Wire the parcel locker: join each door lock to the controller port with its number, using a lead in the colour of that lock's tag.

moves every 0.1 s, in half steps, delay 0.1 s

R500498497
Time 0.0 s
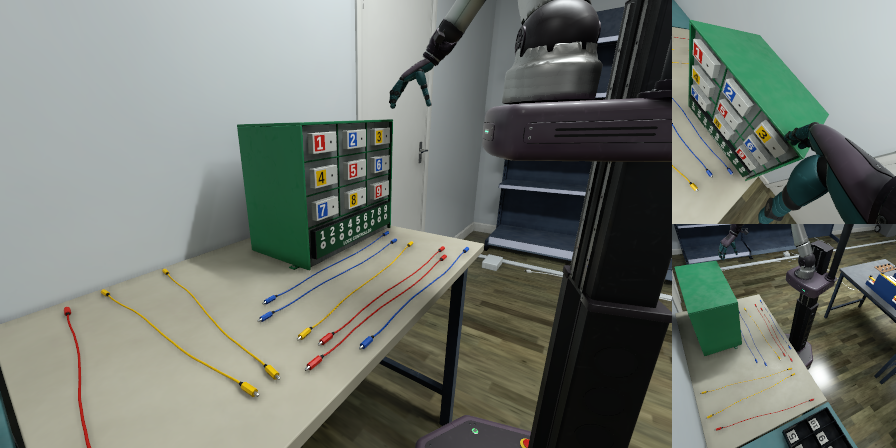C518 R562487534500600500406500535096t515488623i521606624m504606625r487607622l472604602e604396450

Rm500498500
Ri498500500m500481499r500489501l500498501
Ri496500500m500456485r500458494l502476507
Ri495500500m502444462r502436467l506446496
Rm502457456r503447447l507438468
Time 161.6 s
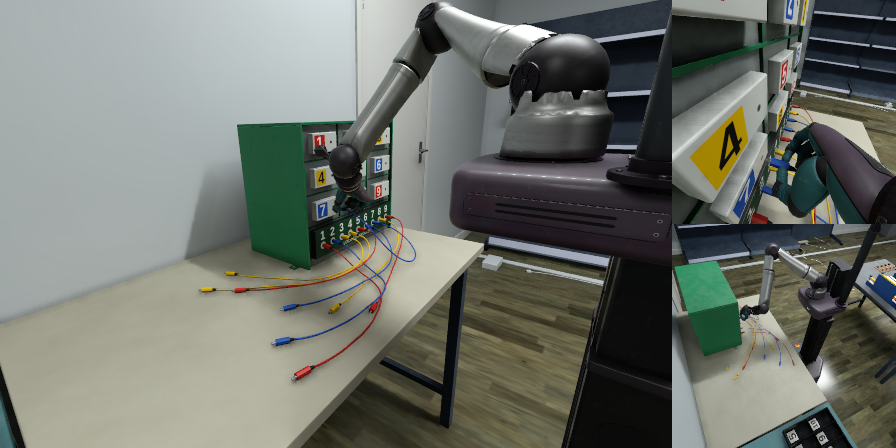C518 R502563480464586536567497574002t518534607i519557608m506545563r490543556l478542551e557453450

R493496507
R493496507
R493496507
Rt500505497
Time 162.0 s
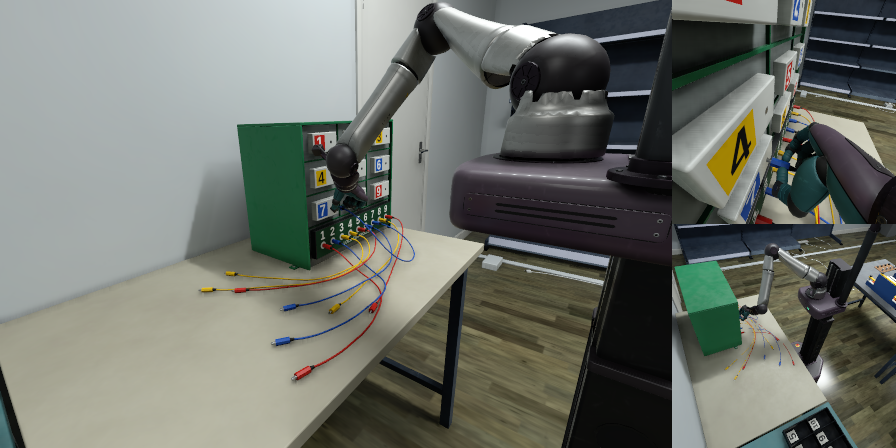C518 R501563481464586536567497574002t518534606i519557608m506545563r490543556l478542551e557453450

Rt501506497i501494497
Rt501507497i501493497
Rt501508497i501492496r500501500
Rt502509496i502491495m500500499
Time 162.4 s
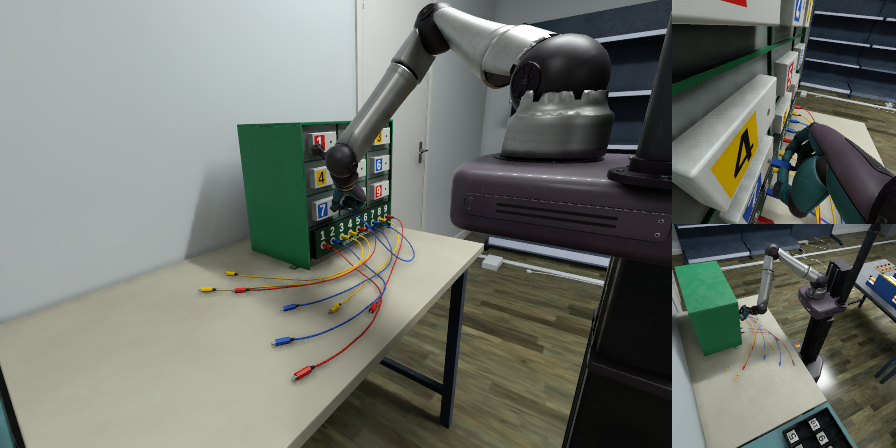C518 R501563481464586536567497574002t518534606i518557608m507545563r490543556l478542551e557453450

Ri502490495
Rt503515492i503485491m500499500
Rt504521487i505480486
R495498504t504522486i505479485m500500501
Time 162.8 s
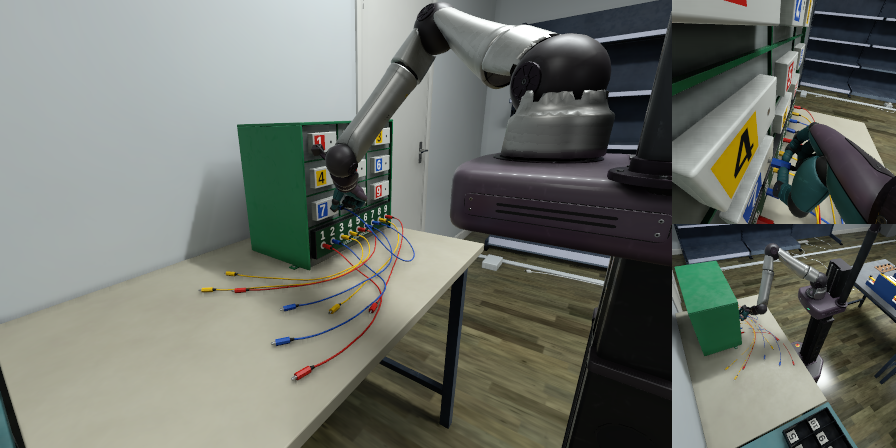C518 R501563481464586536567497574001t518535606i519557608m507545563r490543557l478542551e557453450

R491498506m500501500
R487496508r500500499
R483496510
R479496512
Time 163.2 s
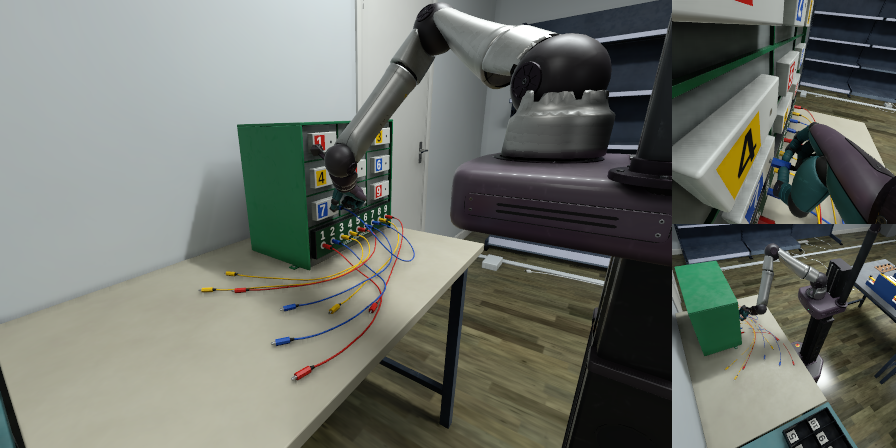C518 R500563482464586536567497574001t517535606i518557608m507545563r490543556l478542551e556453450

R475496514
R479496512
hold
hold
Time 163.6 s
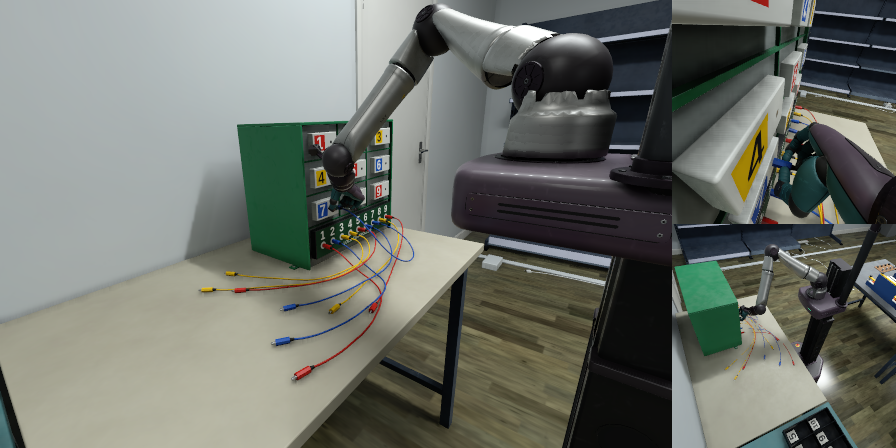C518 R499563483464586536568497574001t516536605i518557609m507545563r490543556l478542551e555454450

hold
R489496505
R496496502
R501498498
R506498495
